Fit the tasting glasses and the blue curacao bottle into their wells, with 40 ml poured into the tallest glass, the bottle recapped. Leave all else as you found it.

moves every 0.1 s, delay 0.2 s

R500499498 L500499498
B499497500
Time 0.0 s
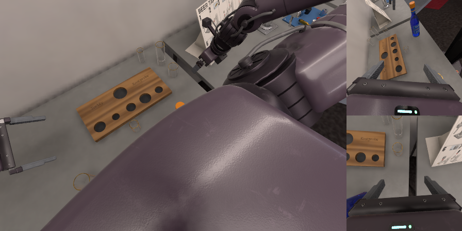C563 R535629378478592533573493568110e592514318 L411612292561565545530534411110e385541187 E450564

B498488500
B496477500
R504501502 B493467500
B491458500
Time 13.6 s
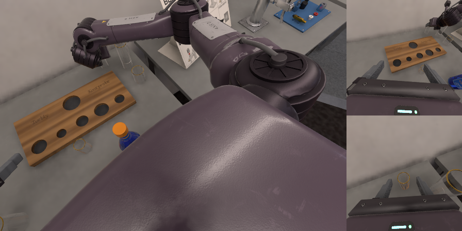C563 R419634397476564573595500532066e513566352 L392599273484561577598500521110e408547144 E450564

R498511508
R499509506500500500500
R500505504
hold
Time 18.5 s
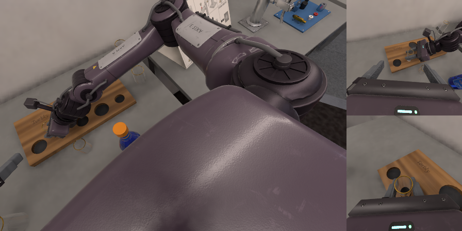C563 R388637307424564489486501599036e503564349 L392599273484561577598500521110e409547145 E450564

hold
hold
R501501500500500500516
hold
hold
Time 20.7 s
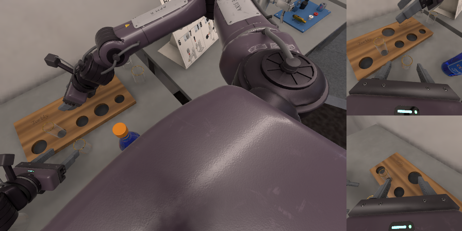C563 R415614336424564508511500599076e538550358 L418629287508568573599500489070e392555167 E450564

R531489545501512500500e532493495
R530490544501511500500e530493495 Le498497502
R530490545500512500500e528495493
R531492546500512499500
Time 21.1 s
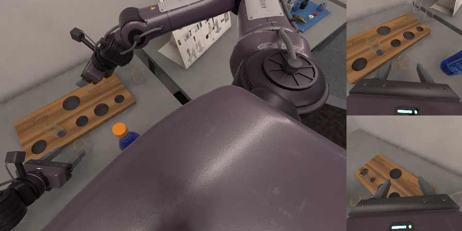C563 R429609356426564522528500596076e554547356 L418630287509568573599500488070e392554168 E450564

R531495546500512499500
R531498546500512500500 L501499499
R530504544500512500500
R528509541501511500500
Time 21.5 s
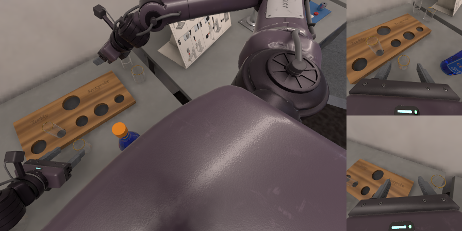C563 R443607377432564535546500589076e565547351 L418630287509568573599500488070e391554168 E450564

R523510532501509500500
R516507521500506500500
R508503510500503500500
hold
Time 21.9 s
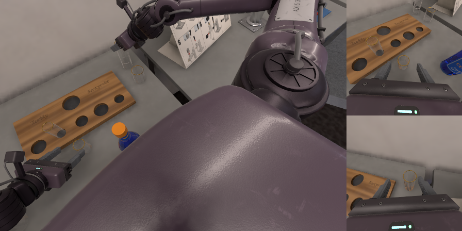C563 R453611392437564544557500582076e570548349 L418630287508568573599500488070e391554168 E450564

hold
hold
hold
hold
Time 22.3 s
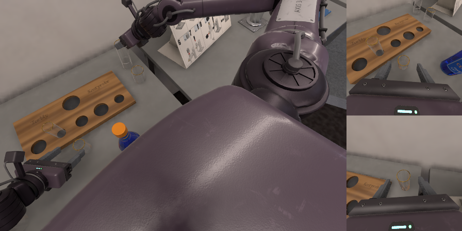C563 R454611393437564545558500582076e571548349 L418630287509568573599500488070e391554168 E450564

R499499498 L499500498
R499499497
hold
hold
hold
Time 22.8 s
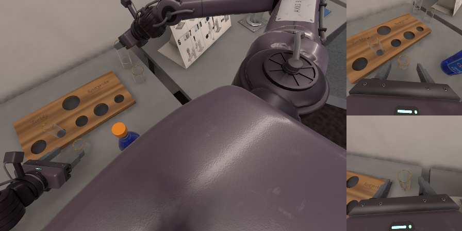C563 R453611392437564544558500582076e570548349 L418630287508568573599500488070e392554168 E450564

L501507506
L502516513
L503523517
L502526519
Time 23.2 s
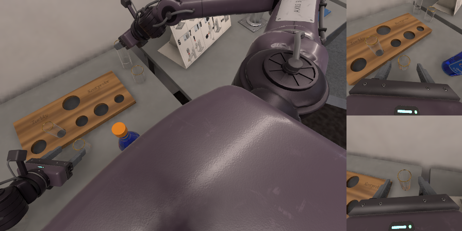C563 R453611392437564545558500582076e570548349 L418635291509568572599500488070e390556173 E450564

L502521516
L502514510501500500466
L502511507
L502510506
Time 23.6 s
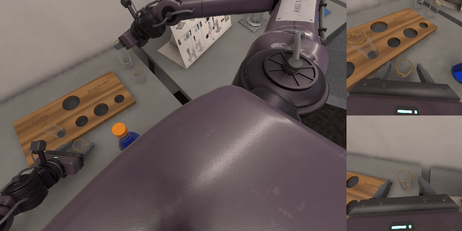C563 R453611392437564544558500582076e570548349 L419644297509568573599500488070e388562182 E450564

L501505504
hold
hold
hold
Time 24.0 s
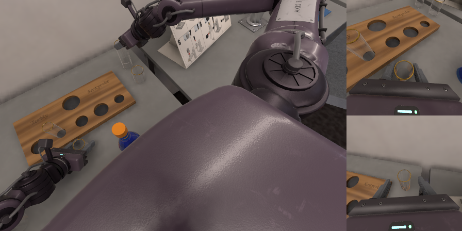C563 R453611392437564544558500582076e570548349 L419646299509568573599500488040e388564185 E450564

hold
L500499499500500500496
L500499499
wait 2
L500488499
L501476500
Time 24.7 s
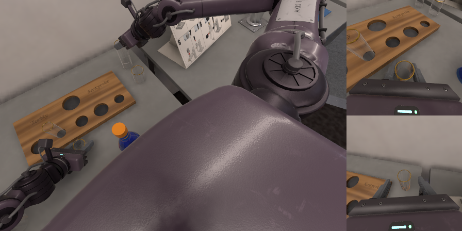C563 R453611392437564544558500582076e570548349 L419646299509568573599500488040e388564185 E450564

L505468509e496486508
L511467521500501500500
L518478535
L522492545500502500500
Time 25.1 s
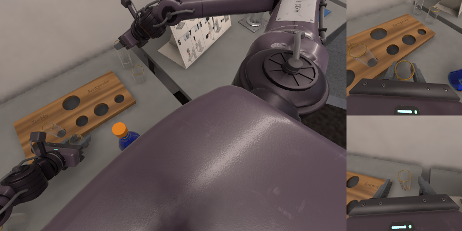C563 R453611392437564545558500582076e570548349 L422633304509568573599500488040e386559188 E450564

L524497549500502500500
L524497547500502500500
L524497546
L524497546500502500500e514503553
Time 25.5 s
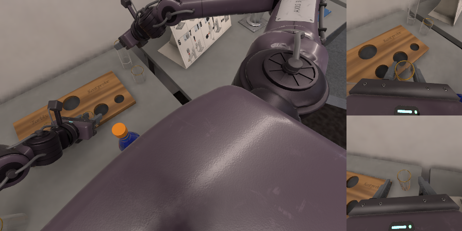C563 R453612392437564544558500582076e570548348 L432632325512568572599500484040e387562211 E450564

R500498498 L524497545e517501550
L521498542501502501500
L516505531
L509512518
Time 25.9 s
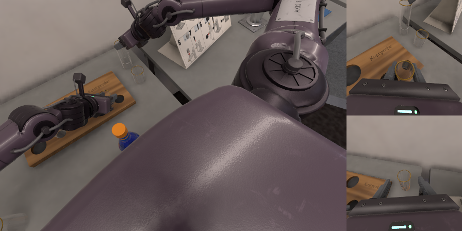C563 R453611392437564544558500582076e570548348 L444631347513568572598500481040e395563232 E450564

L504516506
L501517499
L500510498
hold
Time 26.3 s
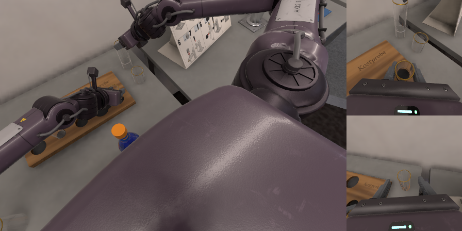C563 R453611391437564544558500582076e570548348 L446639350513568572598500482040e399567237 E450564

hold
hold
hold
hold
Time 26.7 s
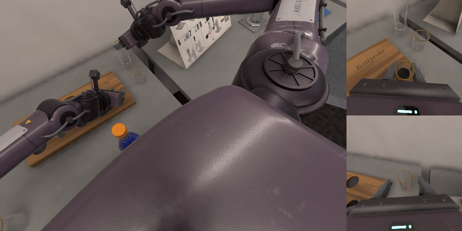C563 R453611392437564544558500582076e570548348 L446639350513568572598500481040e399568237 E450564

hold
hold
L499499498
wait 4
L499502499500500499500
L499504499
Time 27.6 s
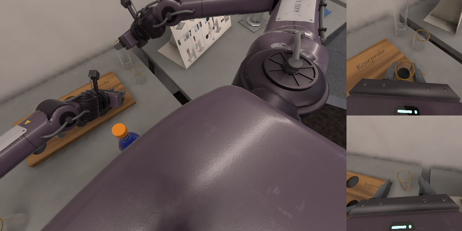C563 R453611392437564544558500582076e570548348 L445639350513568572598500481040e399568237 E450564

L500504499
L500504498
L500505498
L500505499
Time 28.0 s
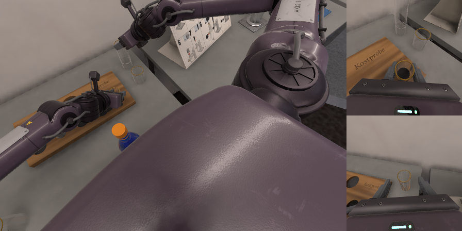C563 R453611392437564544558500582076e570548348 L445641350514568572598500481040e400569237 E450564

L500504499
L500504498
hold
hold
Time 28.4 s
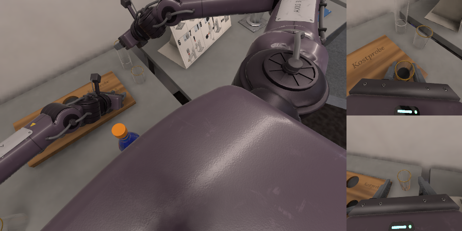C563 R453611392437564544558500582076e570548348 L445644351514568572598500481040e400570237 E450564

hold
hold
L500500498500500500516
hold
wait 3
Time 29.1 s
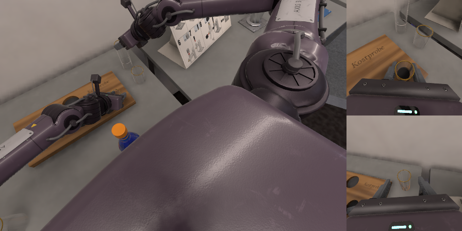C563 R453611392437564544558500582076e570548348 L445644350514568572598500481055e400570237 E450564

hold
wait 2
R512499496500501500500 L500491495
R524500493500502500500 L499481491
R535500491501503501500 L498471486
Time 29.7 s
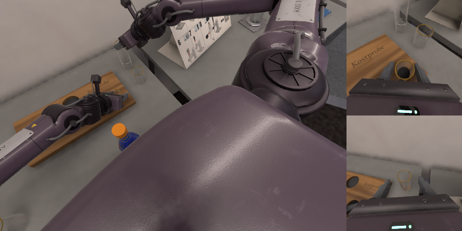C563 R457612391438564545559500581076e572548347 L445642349514568572598500481056e400570236 E450564

R543501490501503501500 L500465484500500500526
R548502488501503501500 L509468497502497500500
R550501488501503501500e538499463 L518476515505494500500
R551502490500503500500e535499460 L525487528506493500500e518505528
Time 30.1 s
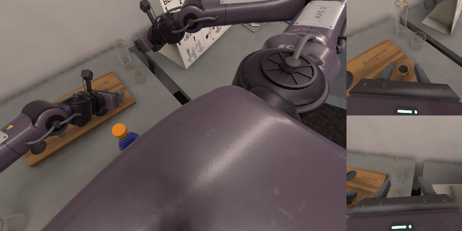C563 R476612386439563549562500578076e587547336 L447628347512566574599500485056e396564234 E450564

R550502490500504500500e531497457 L527496534506492500500
R547502489500504501500 L527499534506492500500
R543502489500503501500 L525501530506493500500
R535500490501502500500 L519499524505495500500
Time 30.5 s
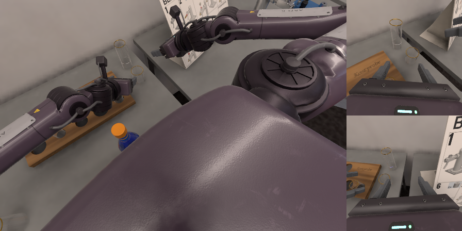C563 R497613381442562552567500574076e601545315 L459626362503559581600501496082e405567246 E450564

R526500492501501500500 L513499516503496500500
R513500496e504499488 L506499507
R504500499500501500500e502503496
L499500499501500500500
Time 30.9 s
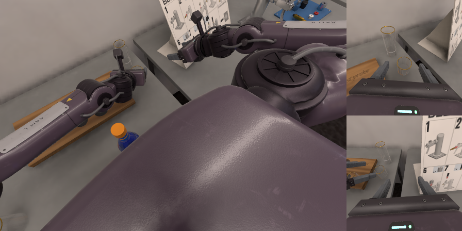C563 R506614379442561554568500573076e606542303 L463626368499556583600501501082e413570253 E450564

hold
hold
hold
hold
